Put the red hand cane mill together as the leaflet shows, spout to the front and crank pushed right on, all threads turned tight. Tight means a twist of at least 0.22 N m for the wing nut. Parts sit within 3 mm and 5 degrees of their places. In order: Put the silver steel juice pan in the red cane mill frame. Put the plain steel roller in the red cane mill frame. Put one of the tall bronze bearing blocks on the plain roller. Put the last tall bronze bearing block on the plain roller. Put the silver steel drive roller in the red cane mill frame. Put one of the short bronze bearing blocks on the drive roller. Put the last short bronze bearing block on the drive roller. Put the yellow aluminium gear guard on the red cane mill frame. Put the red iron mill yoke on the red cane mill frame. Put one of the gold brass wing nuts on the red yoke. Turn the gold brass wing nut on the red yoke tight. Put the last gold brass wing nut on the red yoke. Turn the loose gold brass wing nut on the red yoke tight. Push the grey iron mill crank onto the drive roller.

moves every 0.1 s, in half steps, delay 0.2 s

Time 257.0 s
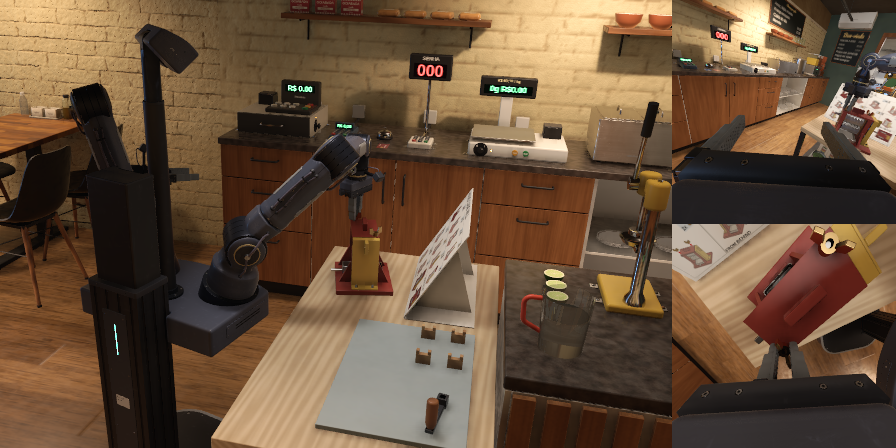C521 R522679720500600500436500423016e505609644 L391656753589507545545489412110e340587683

hold
hold
R498498499500500500500
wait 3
R498498499500500500524
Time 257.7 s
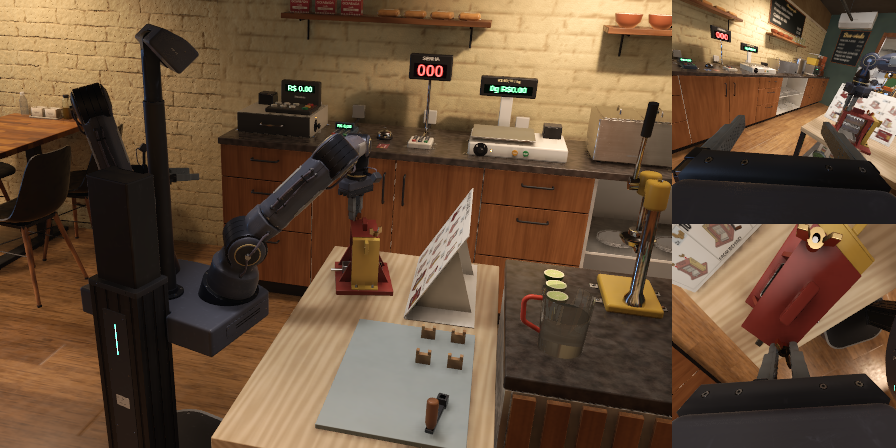C521 R522679720500600500430500428016e505609645 L391656753589507545545489412110e340587683

hold
hold
hold
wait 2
R500496500
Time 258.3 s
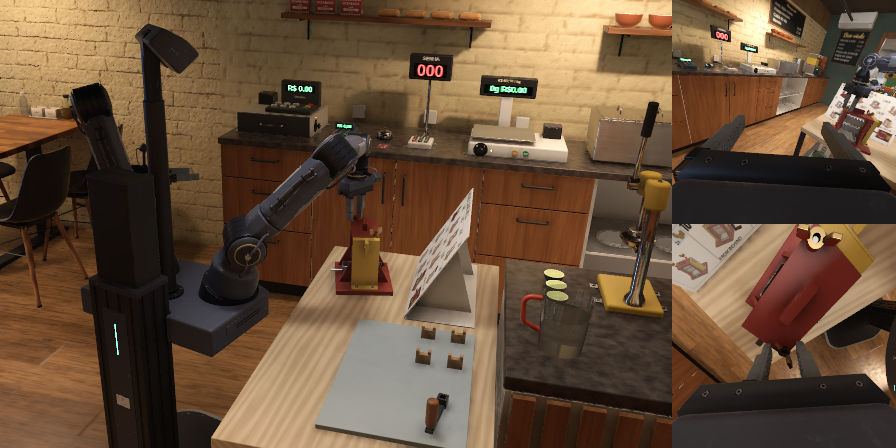C521 R522679720500600500430500428040e505609645 L391656753589507545545489412110e340587683

R504488502
R500484509500496500500
R488486526500490500500
R483490539500486500500
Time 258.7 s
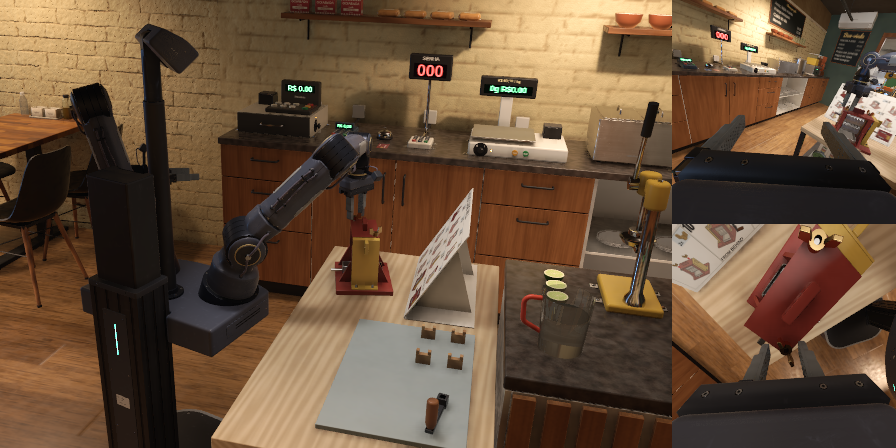C521 R522677721500600500430500428040e505609645 L391656753589507545545489412110e340587683

R494494540500484500500
R510498535500484500500
R526500523502484501500
R536500508503486499500
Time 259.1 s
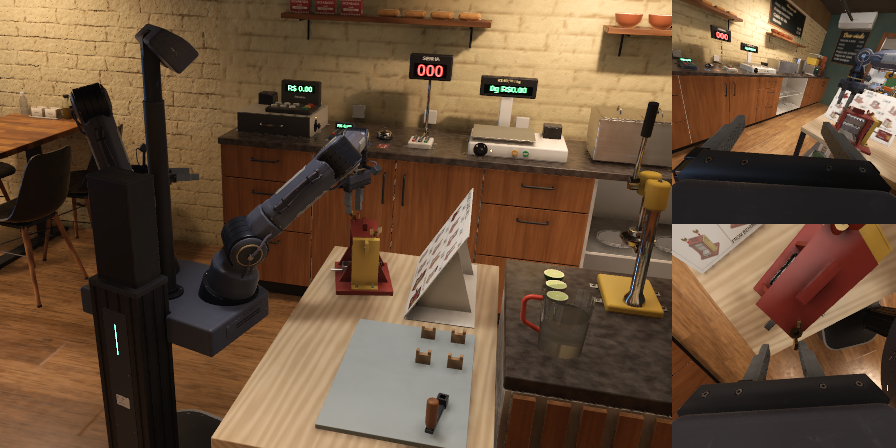C521 R521676728500600500438499421040e507611651 L391656753589507545545489412110e340587683

R541498491501486498500
R537498474501484498500
R525500463501484498500
R507500458500484500500
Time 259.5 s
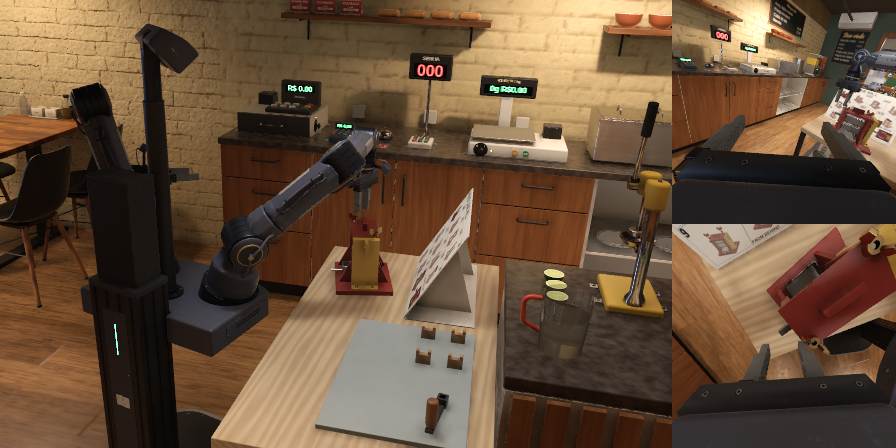C521 R528676730499600500447500415040e510615654 L391656753589507545545489412110e340587683

R488498464500484500500
R471498473500484500500
R457498483498484499500e490488481
R450498500498484499500
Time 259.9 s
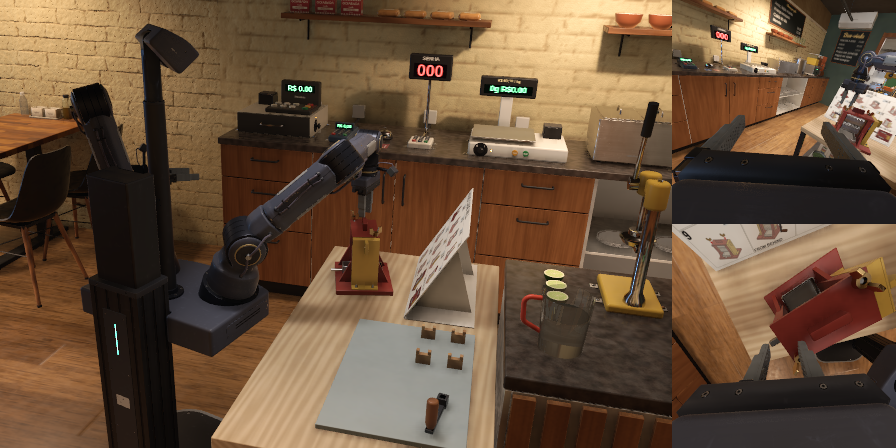C521 R529676722500600501458501409039e509613647 L391656753589507545545489412110e340587683

R450498516500484500500
R459498530500484500500
R475498537500486500500
R495500538501486503500
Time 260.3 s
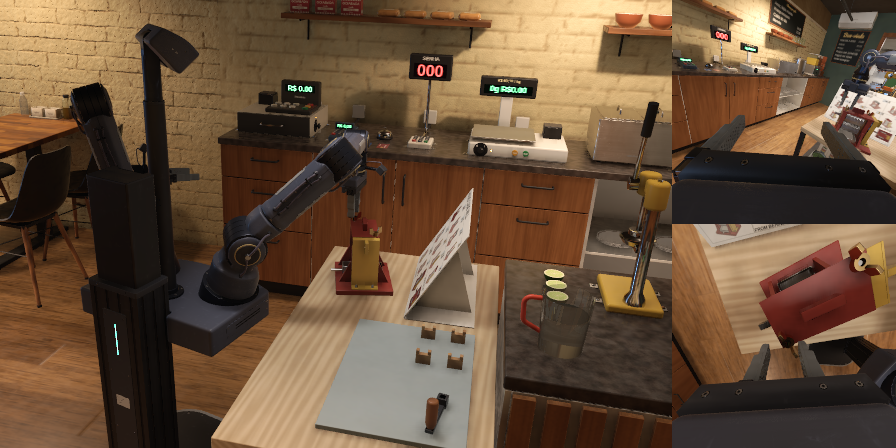C521 R519676723500600500469500405040e507611646 L391656753589507545545489412110e340587684

R514500533501484503500
R531498523500484500500
R539498508501486498500
R541498492503486499500
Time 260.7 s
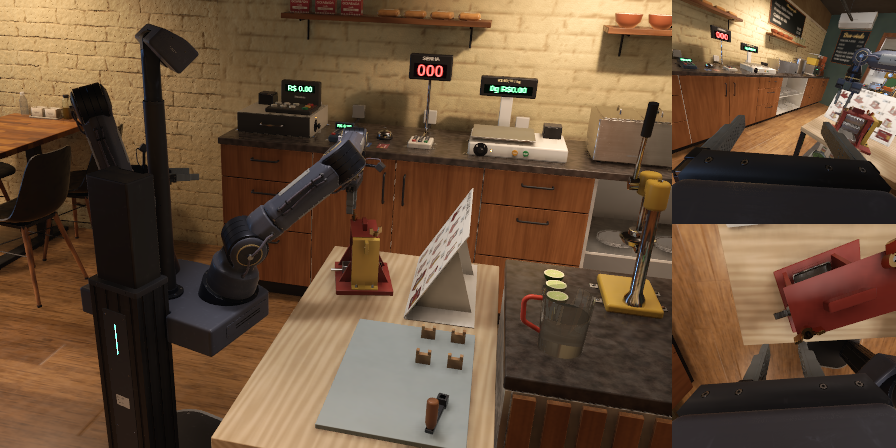C521 R520676731499600500480499402040e510615653 L391656753589507545545489412110e340587684

R537500474501484498500
R524500465501484498500
R503498461500484500500
R484498462498484499500
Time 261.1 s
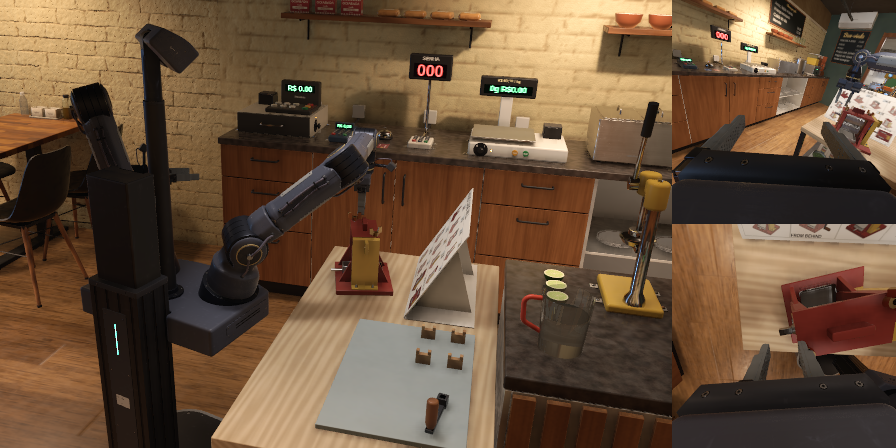C521 R528677728500600500492500400040e512617652 L391656753589507545545489412110e340587684

R464498469498484499500e489488471
R453498481500486500500
R447498496500486500500
R450498512500484500500
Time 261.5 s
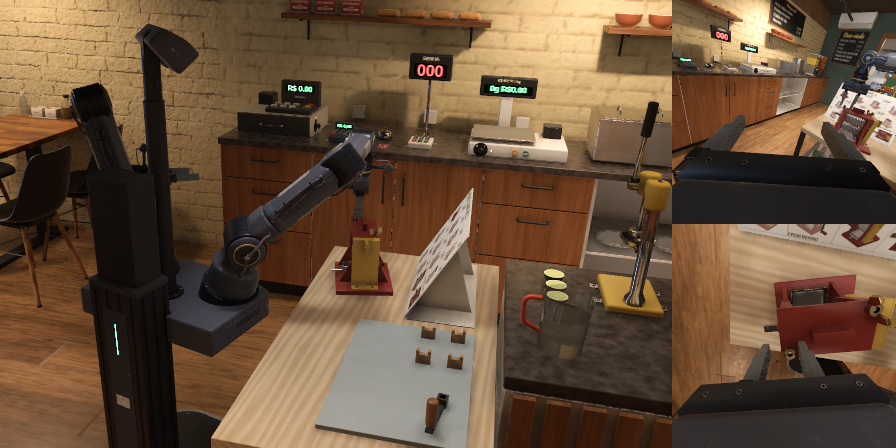C521 R524677722500600500503500400040e510614646 L391656753589507545545489412110e340587683

R463498526500484500500
R482500533500484500500
R500500537500484500500
R516498534502486501500
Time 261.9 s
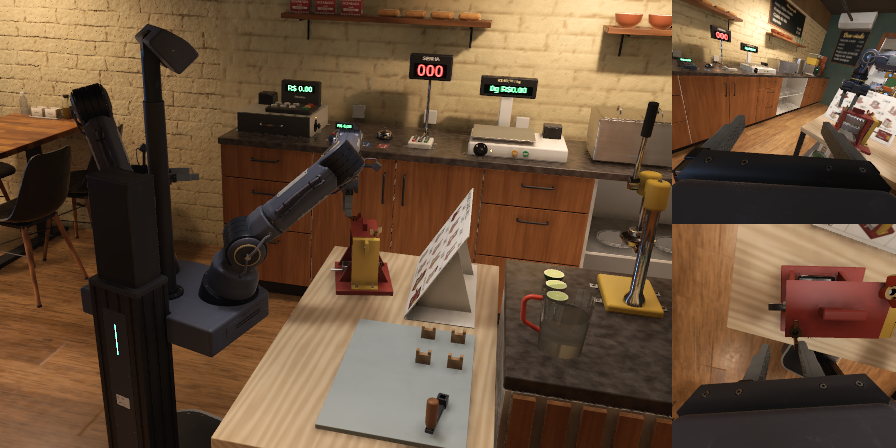C521 R515677725501600500515500401040e509613646 L391656753589507545545489412110e340588683

R532498524502486501500
R542500511502484501500
R542500493501484498500
R535500478501484498500
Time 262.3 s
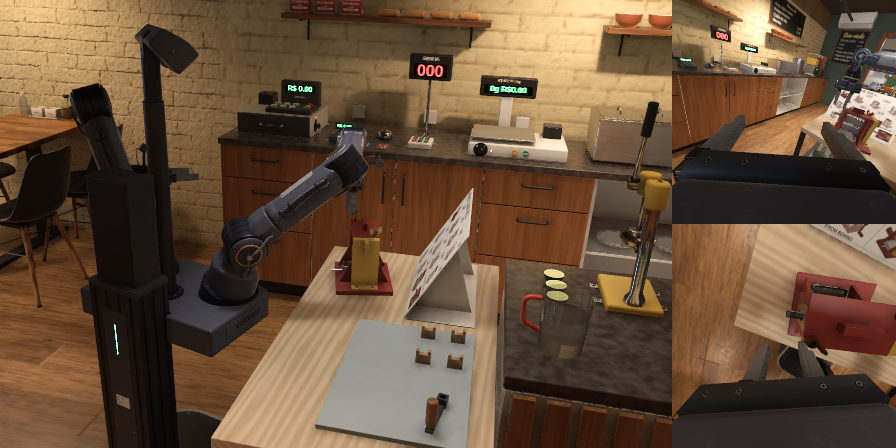C521 R519677731499600500526500403040e512617653 L391656753589507545545489412110e340588683

R516498466500484500500
R500498459500484500500
R482498458500486500500e493488459
R466498463500486500500
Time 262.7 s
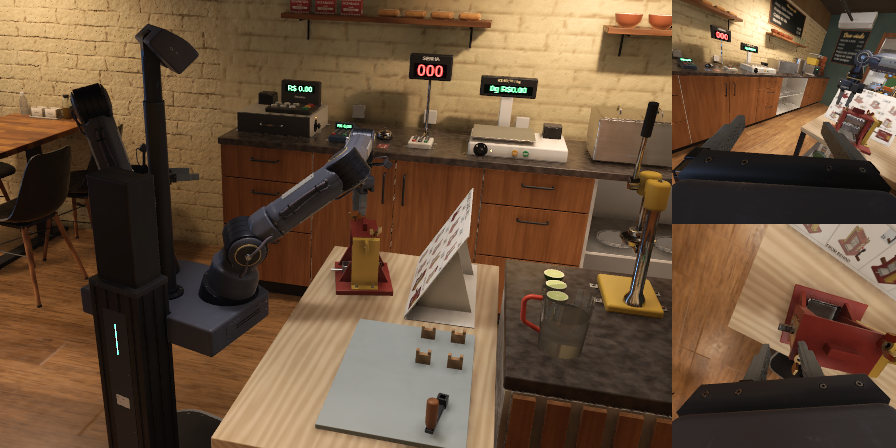C521 R525677727499600500537500407039e513618650 L391656753589507545545489412110e340588683

R453500477498484499500
R449498493498484499500
R454498509500484500500
R469498524500486500500
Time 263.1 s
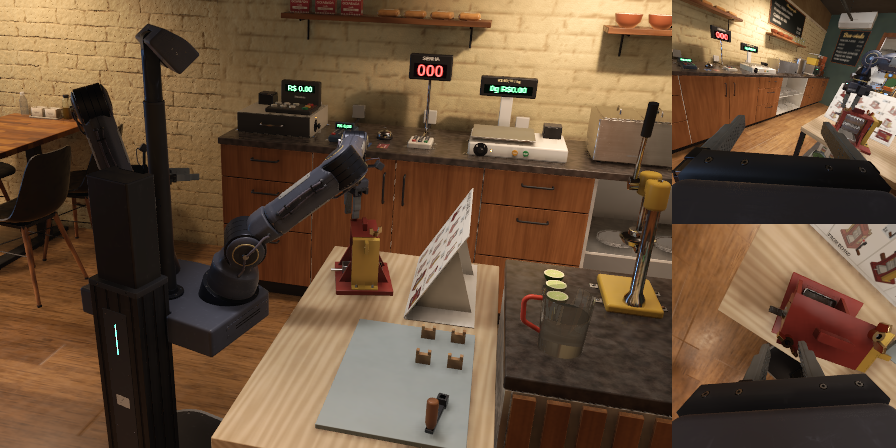C521 R518677721500600500548500412040e511615643 L391656753589507545545489412110e340587683

R485500533500484500500
R502500538500484500500
R521500537502484501500
R533498527502484501500
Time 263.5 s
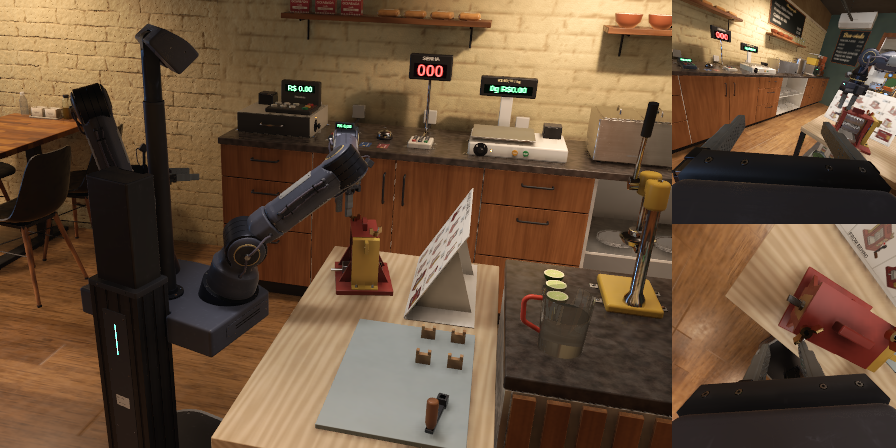C521 R513677726500600500557500418040e511616647 L391656753589507545545489412110e340587683

R541498513502486501500
R538500493501486498500
R528500474501484498500
R514498462501484498500e503500465
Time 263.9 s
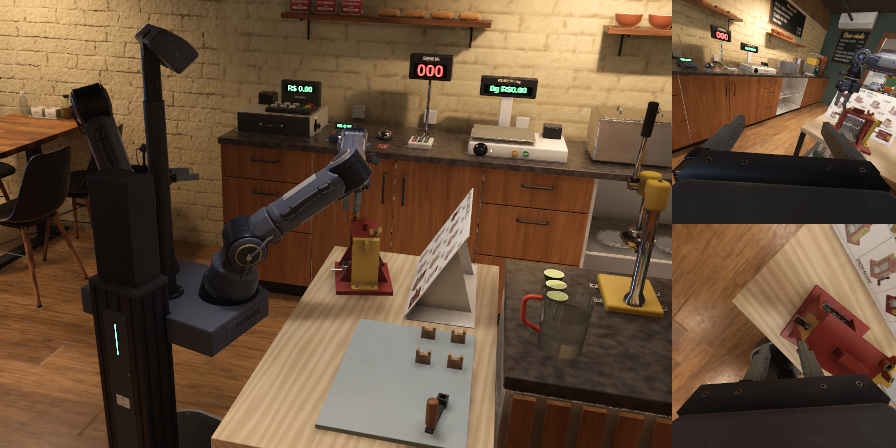C521 R520677730499600500566501425039e514620652 L391656753589507545545489412110e340587683

R496500457500486500500
R482500458500488500500
R476498469498492499500
R485500482
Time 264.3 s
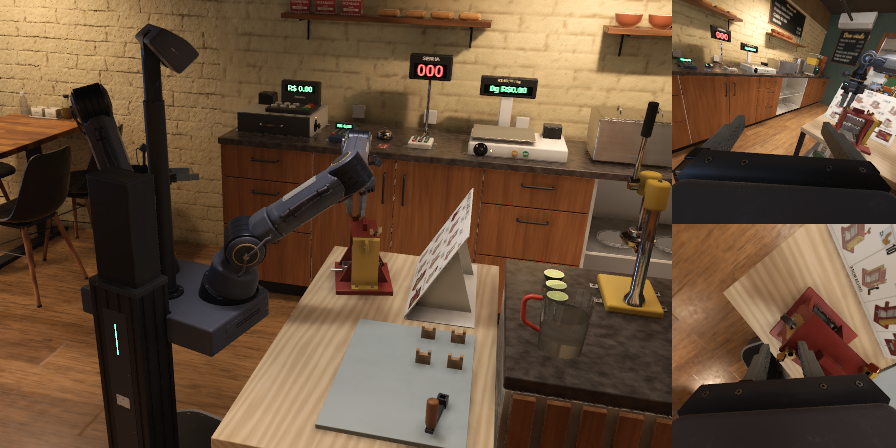C521 R522677723500600501574501433039e514620646 L391656753589507545545489412110e340587683

R506506494
R517510498
R512512500
R503510499
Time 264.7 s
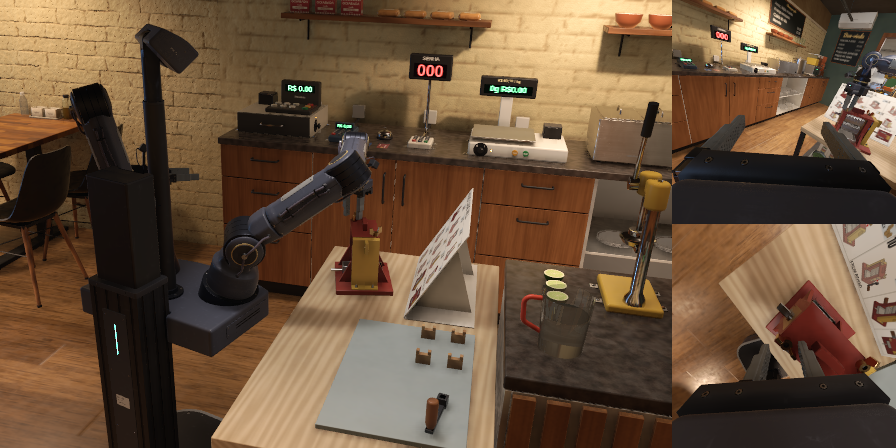C521 R521678720500600500576500435040e513618642 L391656753589507545545489412110e340587683

hold
hold
hold
R498498499502500501460
hold
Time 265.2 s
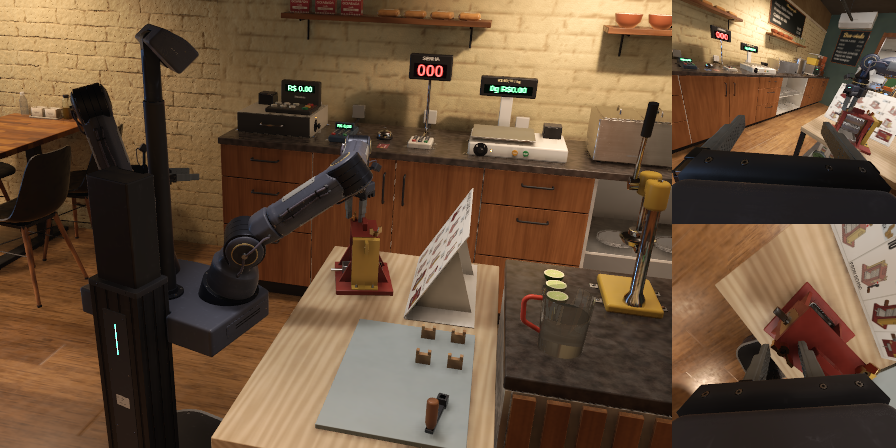C521 R522680720500600500576500435040e514619643 L391656753589507545545489412110e340587683

R498498499500500500500
hold
hold
hold
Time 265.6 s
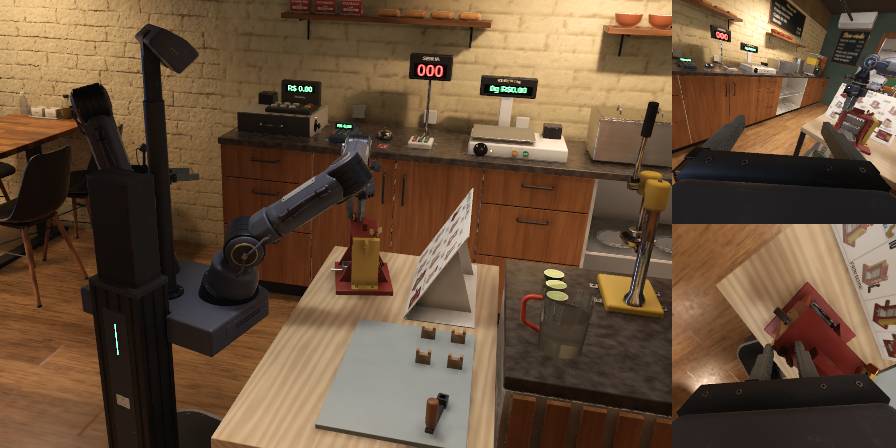C521 R522680720500600500576500435023e514620642 L391656753589507545545489412110e340587683

hold
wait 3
R499500497500516500500
R499500497500530500500
R499500497500536500500
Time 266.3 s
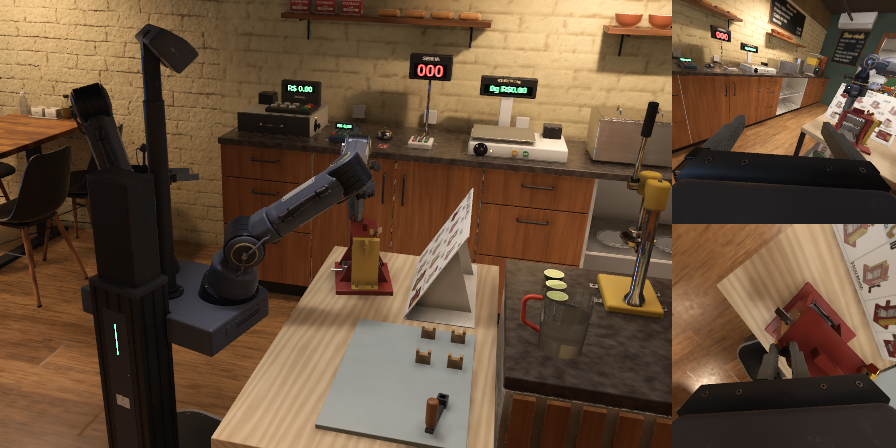C521 R522680721500600500575500434016e514620643 L391656753589507545545489412110e340587683

R499500497500538500500
R499500497500534500500
R499500497500530500500
R499500497500528500500
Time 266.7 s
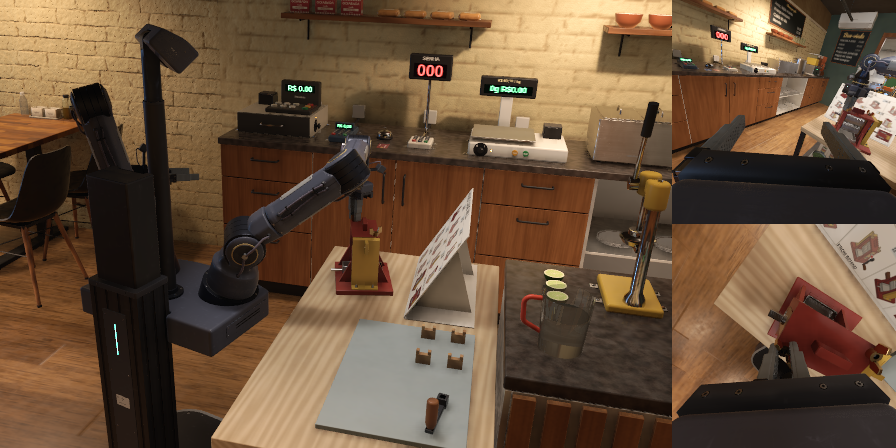C521 R522680720500600500555500416016e513617643 L391656753589507545545489412110e340587683

R499500497500528500500
R499498497500526500500e498498499
R499498497500526500500
R499498497500526500500
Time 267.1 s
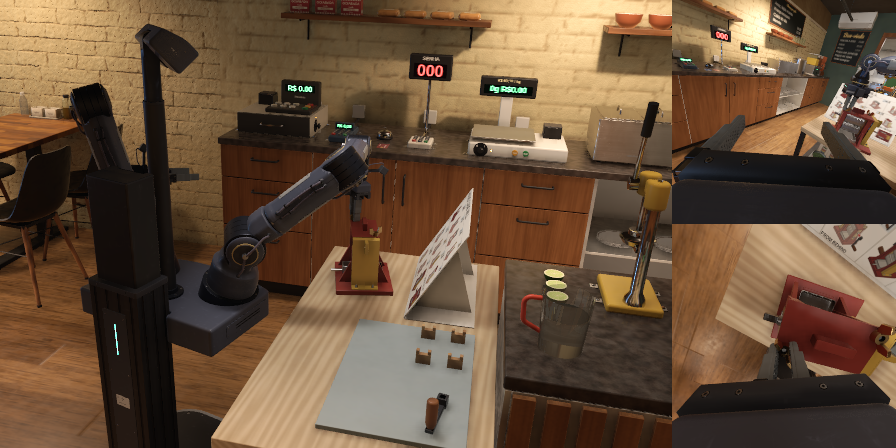C521 R522680720500600500537500407016e511616643 L391656753589507545545489412110e340587683

R499498497500526500500
R499498497500528500500
R499498497500526500500
R499498497500520500500
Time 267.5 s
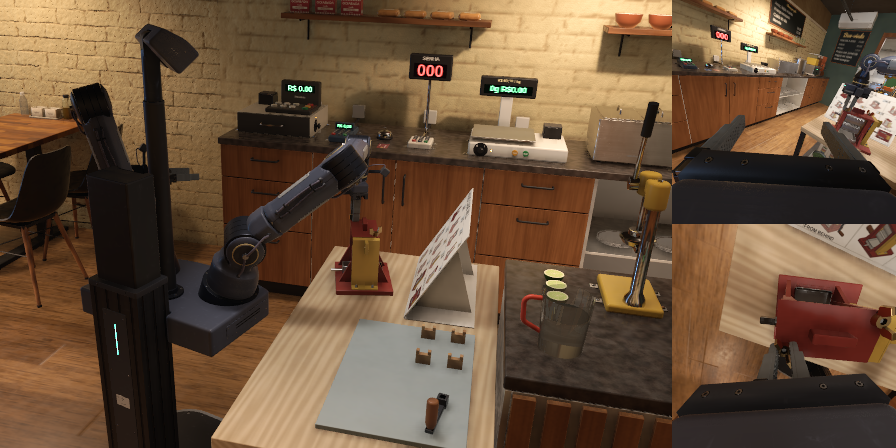C521 R522680720500600500519500402016e510615643 L391656753589507545545489412110e340587683

R499498497500516500500
R499498497500512500500
R499498497500498500500
hold
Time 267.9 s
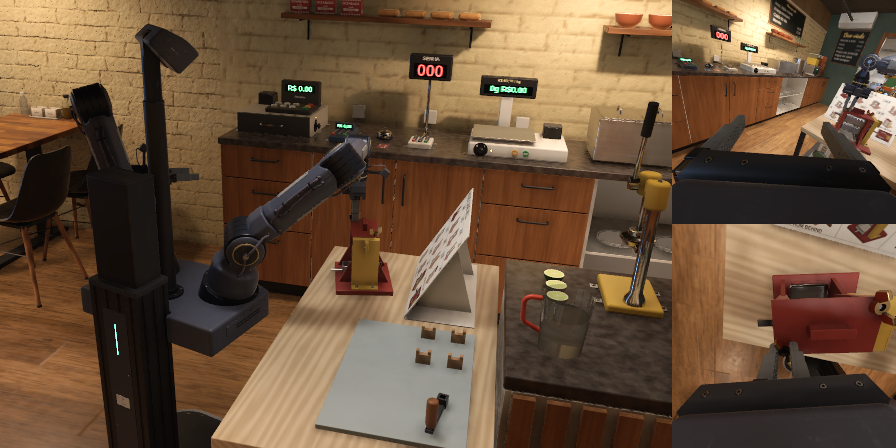C521 R522680720500600500507500400016e510614643 L391656753589507545545489412110e340587683

hold
hold
hold
R499498497500500500524
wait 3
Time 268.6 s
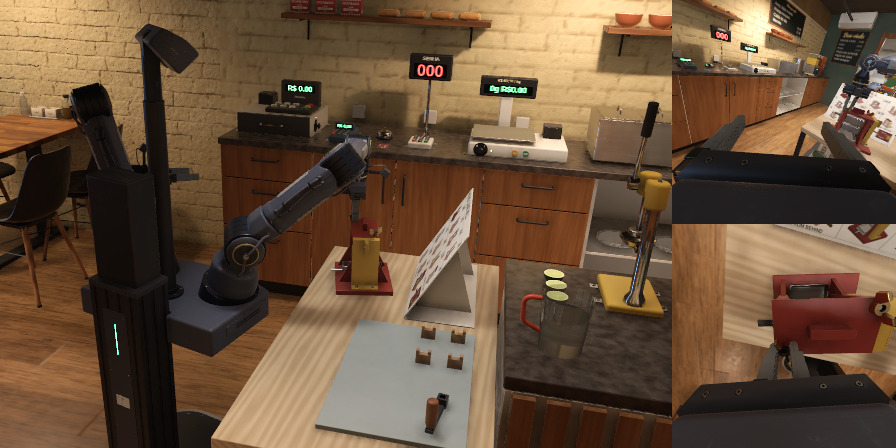C521 R522680720499600500509500400016e510614643 L391656753589507545545489412110e340587683

hold
R497498501
hold
hold
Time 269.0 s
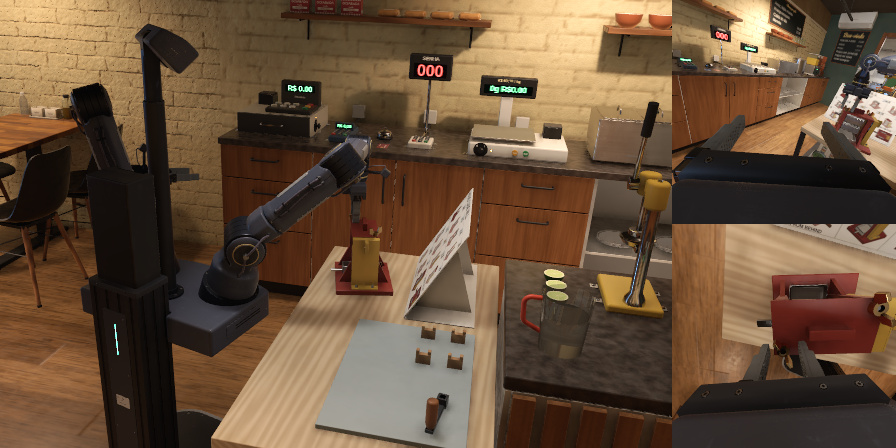C521 R522680720499600500508500400040e510614643 L391656753589507545545489412110e340587683

R498494499
R498474499
R498450495
R504440480500508496500
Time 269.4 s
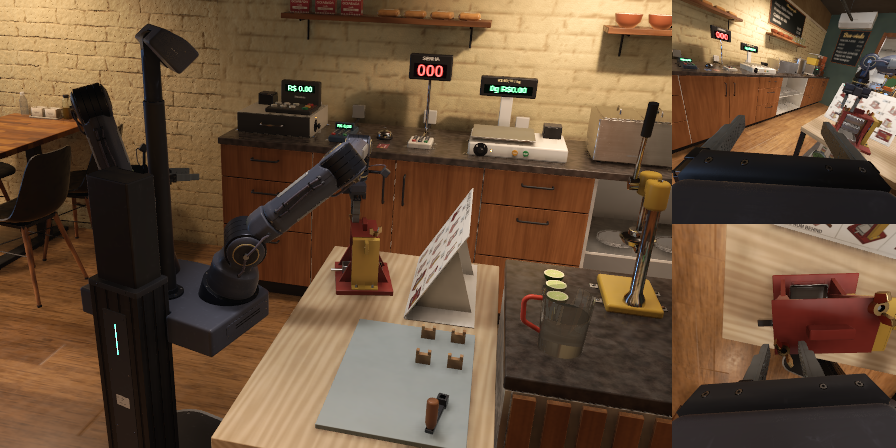C521 R522679720499600500508500400040e510614643 L391656753589507545545489412110e340587683

R510444460501518494500
R520458434500528491500
R528476411500532488500
R530492398500534488500
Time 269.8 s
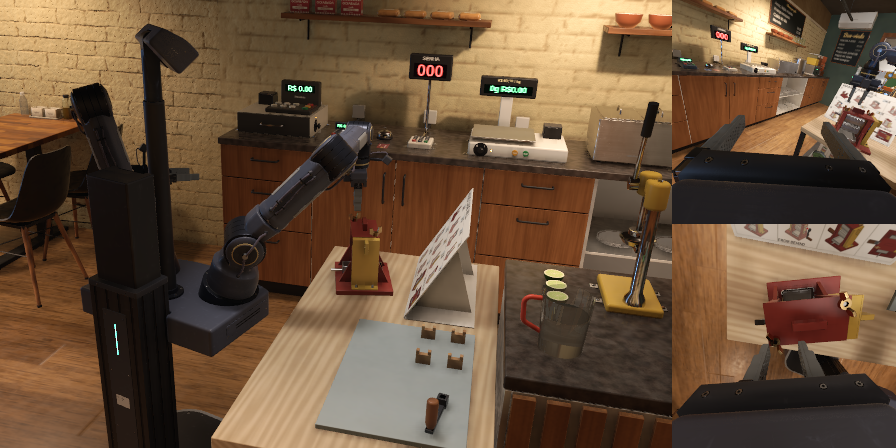C521 R524668715503600501500501400040e504608640 L391656753589507545545489412110e340587683

R531500394497534489500
R531506394497534489500
R531510394495534488503
R532512392495536488500
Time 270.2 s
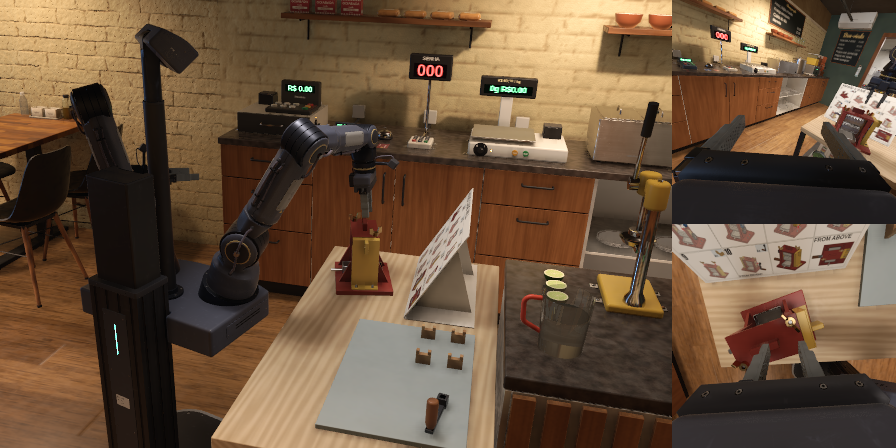C521 R531666693511599498475501403040e486597629 L391656753589507545545489412110e340587683

R531514396494534490500
R533516393494536490500
R532518392494536490503e470490525
R530520391491534491500e485494519
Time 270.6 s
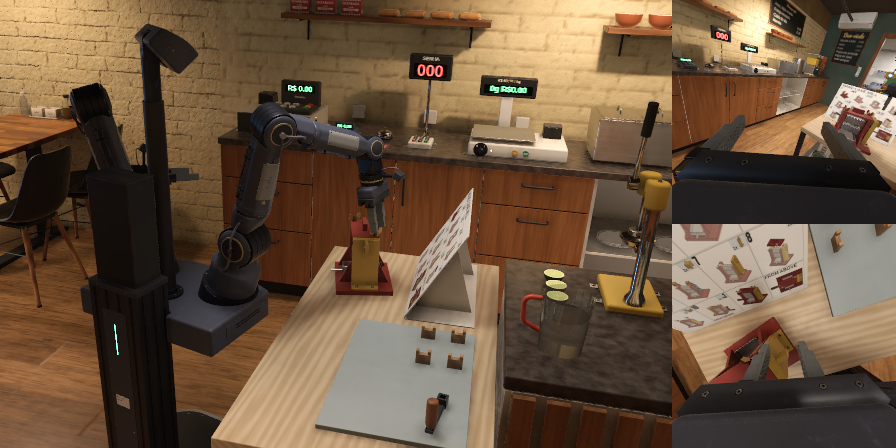C521 R537670671517598491451500413043e467588634 L391656753589507545545489412110e340587683

R528520394491534491500
R529520397491534491500
R529522393490534493500
R528524394490534493500
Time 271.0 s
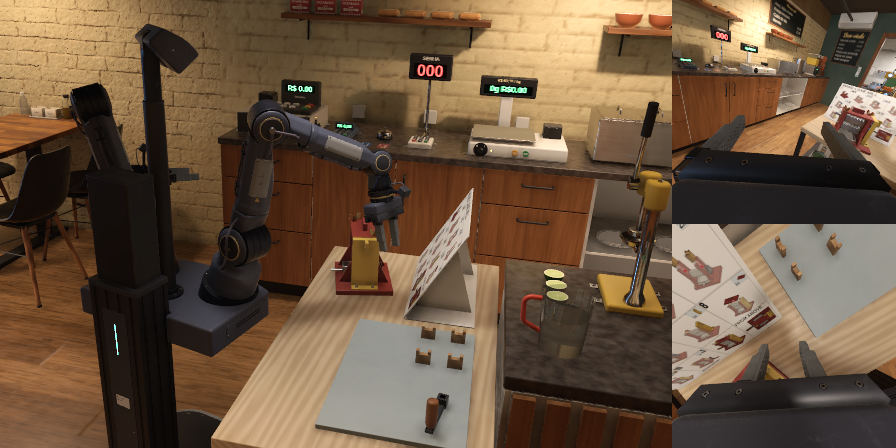C521 R544674647520596481429501429043e463587638 L391656753589507545545489412110e340587683

R528524394489536492500
R528524399488534493500
R528526394489534494500
R526528394489534494500
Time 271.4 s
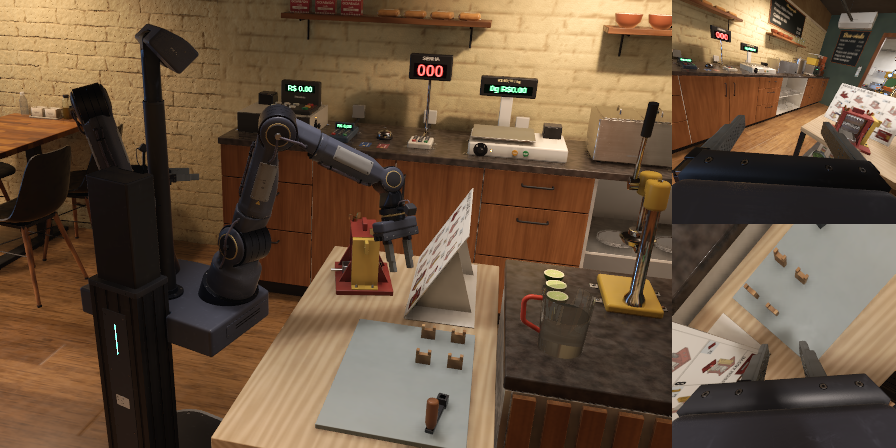C521 R551679625519593469414500449043e469589633 L391656753589507545545489412110e340587683

R524528397489534496500
R524528397487536495500e550540445
R526528398486536497500e549544447
R524528397488534498500e551548453
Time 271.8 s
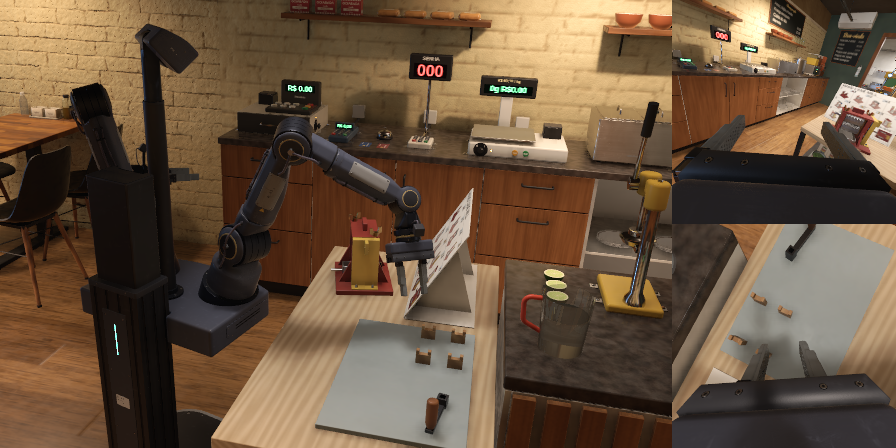C521 R556686602512590457404500473043e479595624 L391656753589507545545489411110e340587683

R523530399488534498500
R522530401488534498500
R522532401488534500500
R522534401487534502500
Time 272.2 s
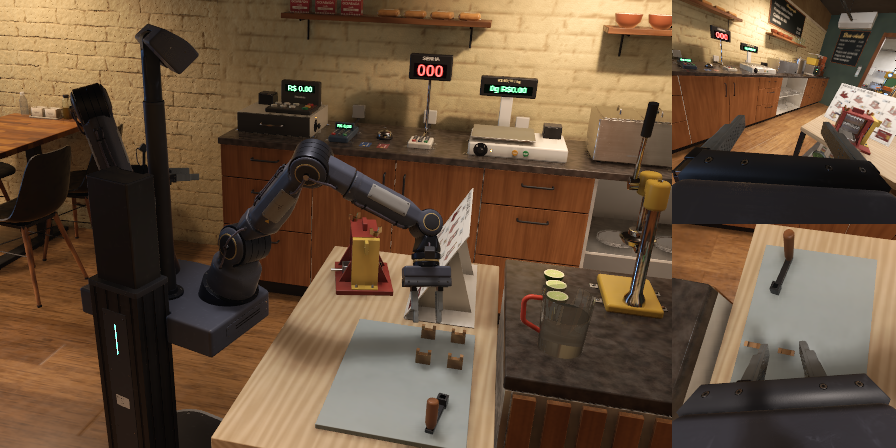C521 R562692580501585448400500499043e490605613 L391656753589507545545489411110e340587683

R520534404487534502500
R518534412488532500500
R515536422488528500500
R509532441490522501500
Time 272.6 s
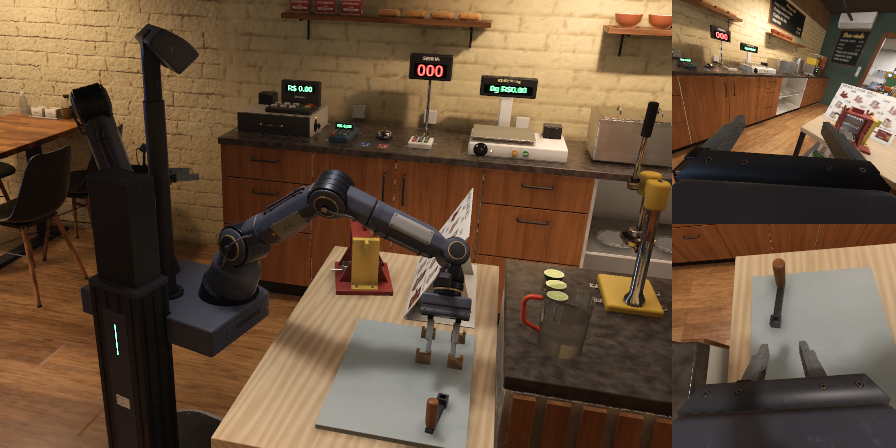C521 R567700559484580443403499525043e503621606 L391656753589507545545489411110e340587683

R506526460495516502500
R502512480497508501500
hold
hold
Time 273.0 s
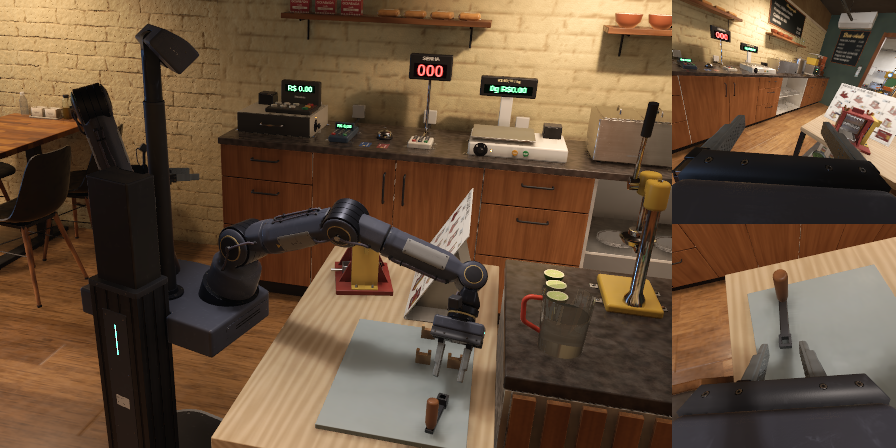C521 R569707547474577442408500540043e511637603 L391656753589507545545489412110e340587683

hold
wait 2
R499498502
R501498503
hold
